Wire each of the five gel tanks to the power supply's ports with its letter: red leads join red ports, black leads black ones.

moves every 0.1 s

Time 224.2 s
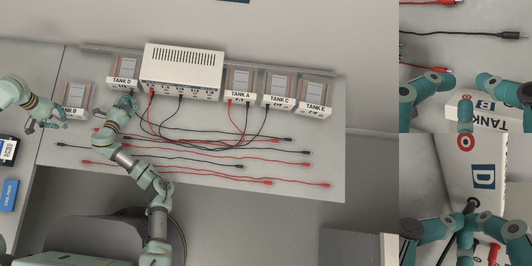C575 R426798367527537589562423513000t500491644i505502643m493503644e464782269 L369778333528594480411517457025t500521647i517490647m482489647e313726286

R500499497t500501500i498499500m501500500
R501499499t500501500
R501499502t500502499i497498498m503498498
R503498505t500504498i495497497m505497497
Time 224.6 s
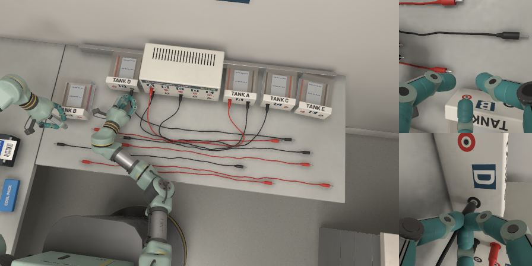C575 R426799367527537589563423513000t500490645i505503644m492504644e464782269 L369777333528594480411517457025t500521647i517490647m482489647e313726286

R504498507t500505498i494497497m506496497
R505497508t500504499i496498498m505498498
R505497509t500502499i497499499m504499499
R504498509t500502499
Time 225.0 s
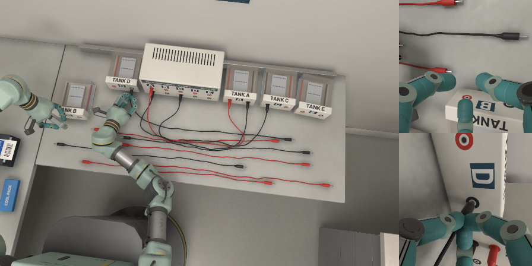C575 R426798368527538589563423514000t500490645i505503644m491504645e464781270 L369777333528594480411517457025t500521647i517490647m482489647e313726286

hold
Rt500503499i496498498m505498498
Rt500504499i495497497m506498497
Rt500505499i494497497m507497497
Rt500506498i493496496m508496496
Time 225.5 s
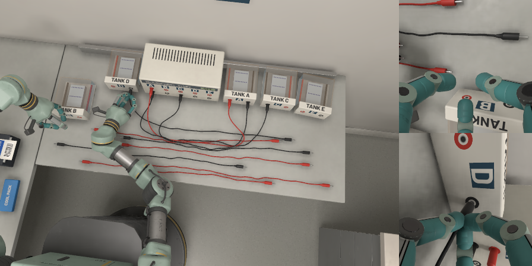C575 R426798369526538589563424514000t500491645i504503644m491504645e463780270 L369777333528594480411517457025t500521647i517490647m482489647e313726286

Ri492495495m509496495
Rt500507497i491495494m510495494
Rt500508496i490494493m511494493
Ri489493493m512494493
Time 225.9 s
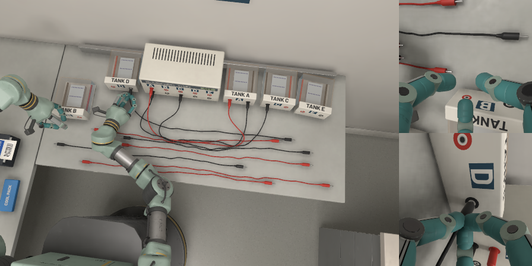C575 R426798369526538589563424514000t500491644i504503644m491504645e463780270 L369777333528594480411517457025t500521647i517490647m482489647e313726287

Rt500509496i488493492m513493492
Rt500510495i487492491m514493491
Rt500511494i486492490m515492490
Rt500512494i485491490m516491490
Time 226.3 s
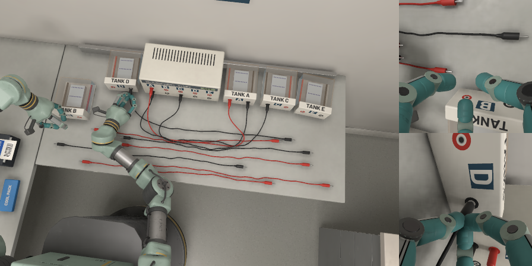C575 R426798369526538589563423514000t500491644i504503644m491504645e463780270 L369777333528594480411517457025t500521647i517490647m482489647e313726287

Ri484491489m517491489
Rt500513493i484490488m518490488
Rt500514493i483490487m519490487
Rt500515492i482489486m520489486
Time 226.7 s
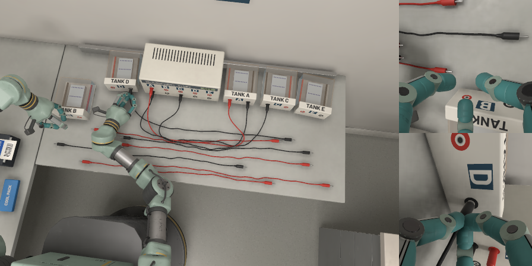C575 R426798369526538589563423514000t500491644i504503644m491504645e463780270 L369777333528594480411517457025t500521647i517490647m482489647e313726287

Rt500516491i481489485m521489485 L501499500
R506499507i480488484m522488484
Rt500517490i479488483m522488483
Ri478487482m523487482
R505499504t500518489i477487481m524487481
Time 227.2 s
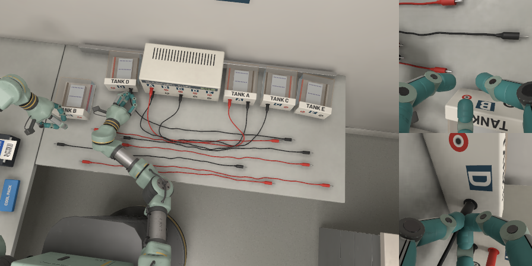C575 R426798369526538589563423514000t500491644i504503644m492504645e463780270 L369777333528594480411517457025t500521647i517490647m482489647e313726287

R504499498t500519488i477486480m525486480
R501499491
R500500490
R500500492
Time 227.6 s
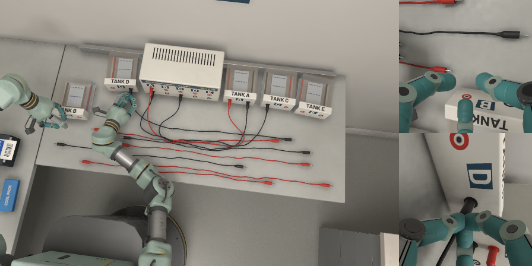C575 R426798369527537589563423513000t500493644i505502644m494502644e464781270 L369778334528594480411517457025t500521647i517490647m482489647e313726287

R501500495t500514492i480489485m518491486
R501499498t500510495i485492490m513493491
R503499501t500506497i490494494m509496495
R504499505t500503499i495497497m504499498
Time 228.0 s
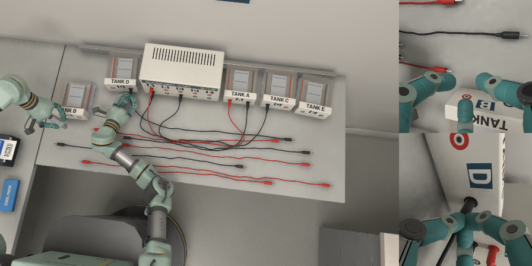C575 R426798368527537589563423513000t500492645i505502645m494503644e463781270 L369777333528594480411517457025t500521647i517490647m482489647e313726286

R505499506i494497497e500491507
R506498508t500502499i495498498m503499498
R506498508
R506498509
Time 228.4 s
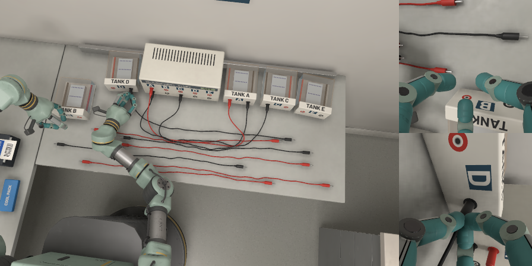C575 R426798369526538589563423514000t500491645i505503645m492504645e464780270 L369777333528594480411517457025t500521647i517490647m482489647e313726286

hold
Rt500504499i495497497m505497498
Rt500505498i493496496m507497497
Rm508496496
Rt500507497i491495495
Ri491495494m510495495
R506499507t500508496i490494493m511494494
R506499508t500509496i489493493
R506499509t500510495i488493492m513493493
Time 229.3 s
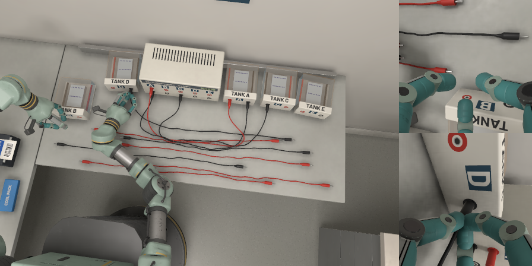C575 R426798369526538589563423514000t500491645i504502645m492504644e463779271 L369777333528594480411517457025t500521647i517490647m482489647e313726287

R507499510t500511495i487493491m514493492
Rt500512494i486492490m515492491
hold
Rt500513493i484491488m517491489
hold
Rt500515492i482490487m519490488
Ri482489486m519489487
Rt500516491i481489485m520489486
R506499509t500517490i480489484m521489485
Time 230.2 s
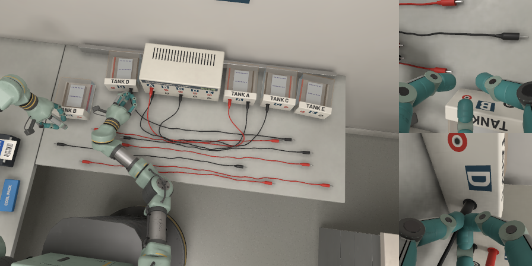C575 R426798369526538588563424514000t500491645i504502644m492504644e463779271 L369777333528594480411517457025t500521647i517490647m482489647e313726287

R504499504t500512493i485492489m516491489
R501499498500500500500t500501498i499500497m504499497
R500498493t500491502i511507502m492505502
R499497489t500488502i514508502m490507502
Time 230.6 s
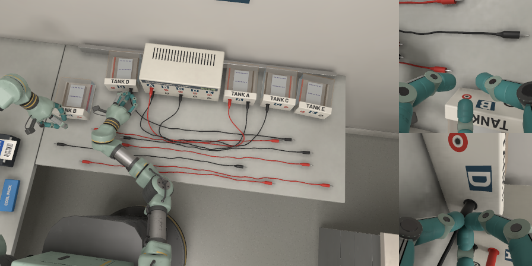C575 R426798369526539588563424515002t500490644i506504644m492505644e463780271 L369778333528594480411517457025t500521647i517490647m482489647e313726287

R499491487499498499500t500487503m489507503 L502498498503506501500
R499482487499495498500t500494501i506503501m494503501 L505497497507513501500
R501478489497490497500t500499500m498501501e519496503 L507498497511519502500
R502480492494486496500t500501500e526491506 L509500499512522502500
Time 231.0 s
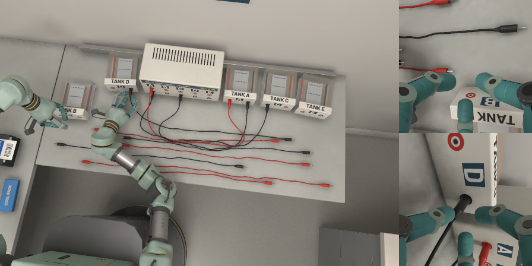C575 R426794366522540589560423520026t500478647i517510646m482511647e466781270 L370778333524596483406519470025t500521647i517490647m482489647e313726287

R504482494493484495500e531488507 L510501500513524503500
R503483494492482495500t500501500e531486508 L511501500513524503500
R503483494492482495500e532485507 L512501500513525503500
R504483494492481495500 L512501499513525502500
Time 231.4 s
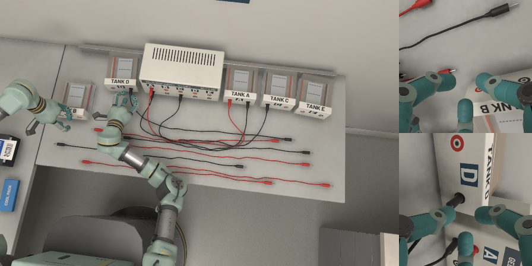C575 R426790364509546588551422536025t500479647i517510646m482511647e475778271 L373778334518598491402518497025t500521647i517490647m482489647e314728287

R504483494492481495500 L513501499513525502500
R504484493492481495500 L513502499513524502500
R505484493492481495500 L513502500513524503500
R505485492492481495500 L513502500513524503500
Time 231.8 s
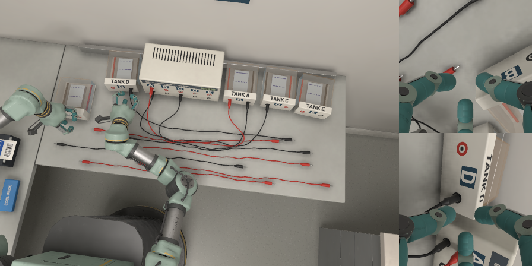C575 R426786363496553585540423550025t500479647i517510646m482511647e485773273 L376779334515599499403515521025t500521647i517490647m482489647e315730288

R506485492492481495500 L513501500513524503500
R506486491492482495500 L513501499513525502500
R506486490492482495500 L512502499513525502500
R507487489492482495500 L512502500513525502500
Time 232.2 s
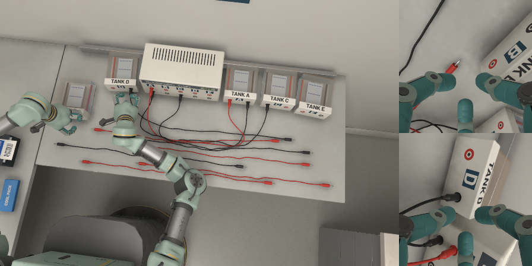C575 R428782360482561577523426563025t500479647i517510646m482511647e492767275 L380780335513599510413506549025t500521647i517490647m482489647e316734288

R507488488492481495500e523474504 L512502500513524503500
R507490488492481495500 L513502500513524503500
R508491488492481495500 L513502499513524503500
R508493487492481495500 L513502499513524502500
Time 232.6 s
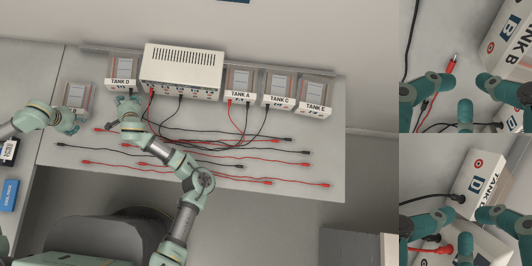C575 R430780357472568567505431572025t500479647i517510646m482511647e500760276 L383781336513597519428496570025t500521647i517490647m482489647e317737288

R508495487492481494500 L512502499513525502500
R508497487492481494500 L511502500513525502500
R508499487492481495500 L511502500513524503500
R507502488491482495500 L511501500513524503500
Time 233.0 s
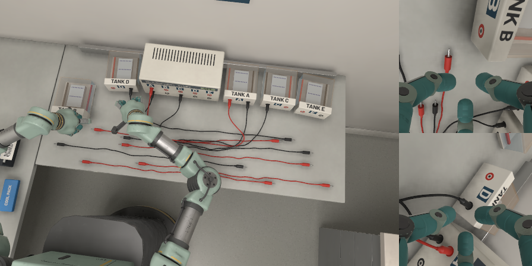C575 R432780353464575555486437577025t500479647i517510646m482511647e504754276 L387782336517594528449484584025t500521647i517490647m482489647e316742287

R507504489491482495500 L510501500513524503500
R506505491492481495500 L510501500513524502500
R505505492492481495500 L508502499513525502500e498522493
R504505493492481495500 L507501499513525502500e497522492
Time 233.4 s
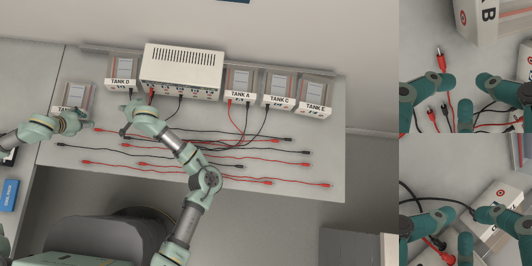C575 R434782350459582541468445578025t500479647i517510646m482511647e505751276 L390783337523591535472471592025t500521647i517490647m482489647e316747285

R503504494492481495500 L506501499513525502500
R502504495492482495500 L506500499513524502500
R502503496494486496500 L504500499510518502500
hold
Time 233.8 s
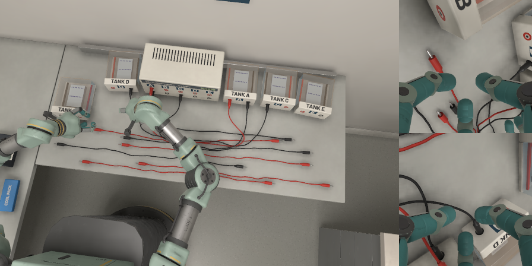C575 R434783349457586527452453574025t500479647i517510646m482511647e502748278 L391784337530587540494460591025t500521647i517490647m482489647e314753283

L501499499503505501500
hold
hold
hold
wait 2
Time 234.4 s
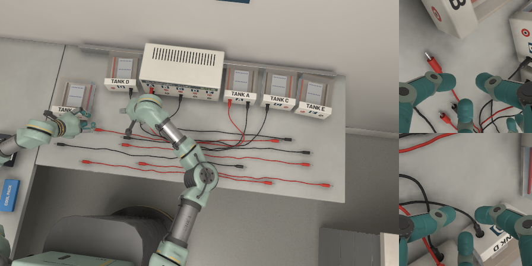C575 R434784348457587525450454574025t500479647i517510646m482511647e502748279 L391784337530586541497458591025t500521647i517490647m482489647e314753282

B501499499
B504493494
B508484486
B514474477
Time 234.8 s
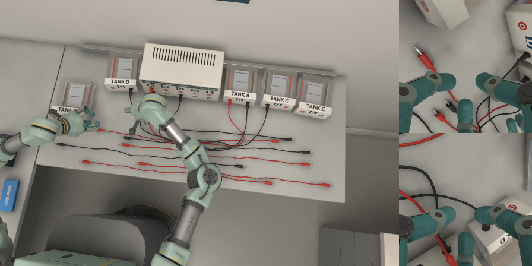C575 R441783349459587526452454575025t500479647i517510646m482511647e506748278 L398784339532586540499458591025t500521647i517490647m482489647e318753285

R506500500 B519465469
B523456462
B526449456
B529444450
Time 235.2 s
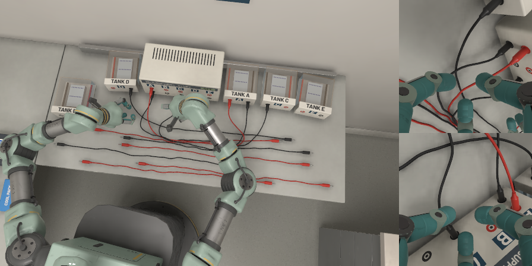C575 R474784352461587530460454579025t500479647i517510646m482511647e532748275 L430784346535586537508458591025t500521647i517490647m482489647e347753301

B531440446
B532437444
B532435444
B532436444
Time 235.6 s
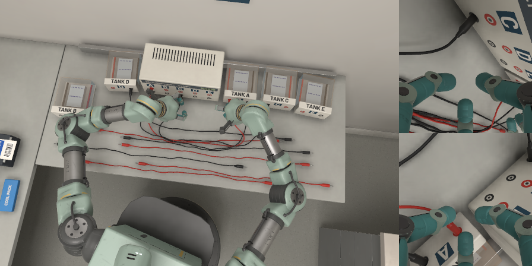C575 R524784350466587536472454585025t500479647i517510646m482511647e570748265 L480784351540586531522458588025t500521647i517490647m482489647e391753319

B531438446
B529442449
B527447454
B524454459
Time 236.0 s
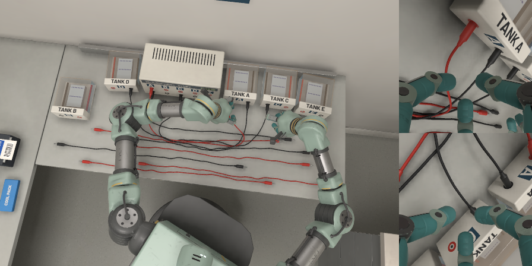C575 R577784339472587541486454588025t500479647i517510646m482511647e605748250 L533784347544586524536458584025t500521647i517490647m482489647e435753330

B520462466
B515471474
B511480482
B506490491
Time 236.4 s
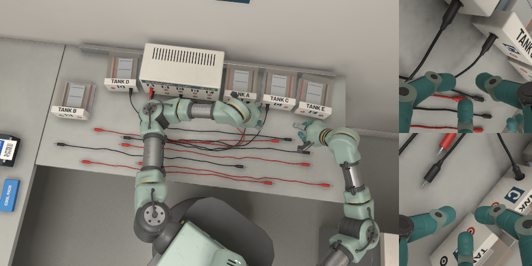C575 R599784332475587543493454589025t500479647i517510646m482511647e622748239 L556784343546586521542458581025t500521647i517490647m482489647e459753333

hold
L497499501500500499500
hold
L501499499
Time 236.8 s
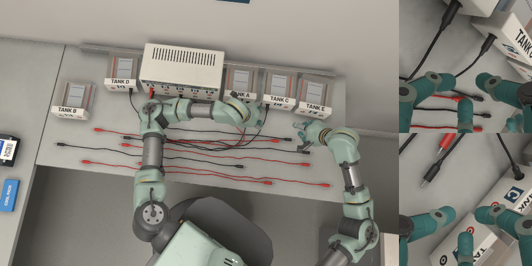C575 R597783332475587543492454589025t500479647i517510646m482511647e623748239 L555784343547586521541458581025t500521647i517490647m482489647e461753333

hold
hold
hold
hold
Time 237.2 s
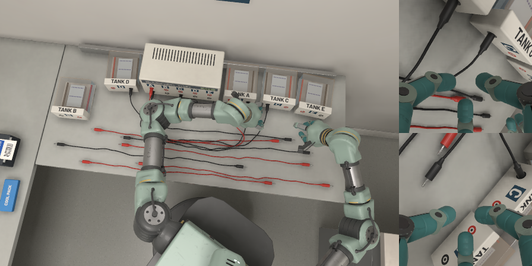C575 R598784332475587543493454589025t500479647i517510646m482511647e623748239 L556784343547586521541458581025t500521647i517490647m482489647e461754333

hold
hold
hold
R501500496498495500500 L506501495504507499500
R501502494495490500500 L512503490507514498500
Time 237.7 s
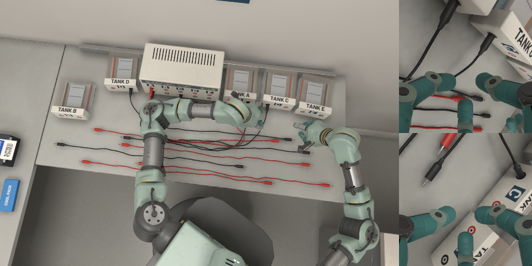C575 R598784332475587542492455589025t500479647i517510646m482511647e623748239 L556784343547586521542457580025t500521647i517490647m482489647e461754333

R502503491492485499500 L520506485510520497500
R503505490491483499500 L524507483511523496500
R504506488491483499500 L527508481512523496500
R504507487491483499500 L529509480512524496500
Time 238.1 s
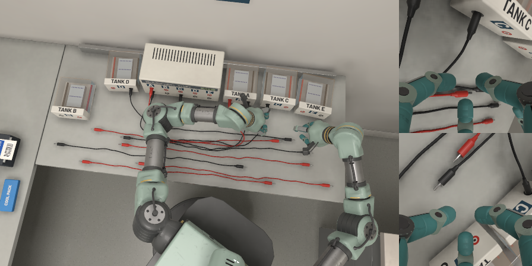C575 R599786330470590530477462590025t500479647i517510646m482511647e621745242 L562786339554582519556448564025t500521647i517490647m482489647e464759331

R504508486491483499500 L529509480512524496500
R503509486491482499500 L529510480512524496500
R503510487491482499500 L529511481512524495500
R502511488491482499500 L529512481512524495500
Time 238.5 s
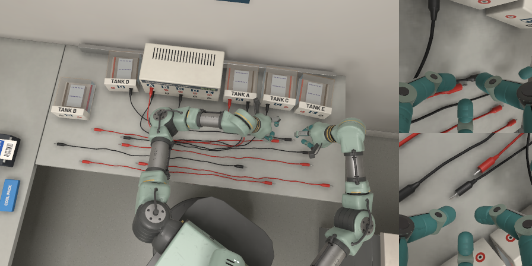C575 R600789325466593516461471587025t500479647i517510646m482511647e618744246 L571789333561578514568439542025t500521647i517490647m482489647e468764329

R501512490491483500500 L528513482512523495500
R500513492491483499500 L527515483512523496500
R499515494492485499500 L523518486511521496500
R498515496493487499500 L519520490510519497500e511518489
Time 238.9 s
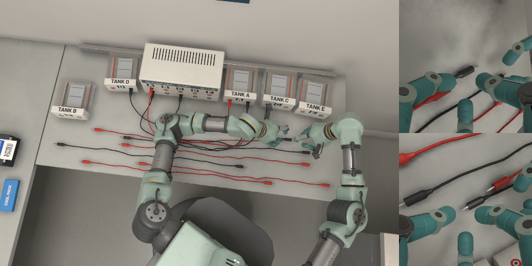C575 R601793323465594501446479581025t500479647i517510646m482511647e612742252 L580794329567574508572433517025t500521647i517490647m482489647e473769327

R498512497 L512516494507513498500
L507509496
R499502497499498500500 L503503498502503499500
L501500498
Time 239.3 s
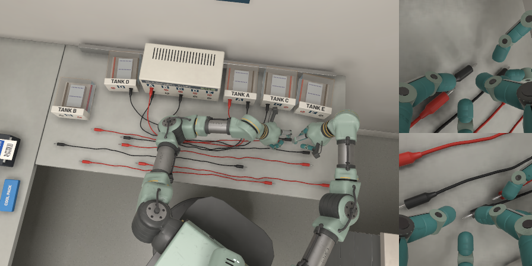C575 R600796323466594495440483578025t500479647i517510646m482511647e607742256 L583798327569572505572431505025t500521647i517490647m482489647e474772325

hold
R499498498
hold
hold
R495505497 L504504499
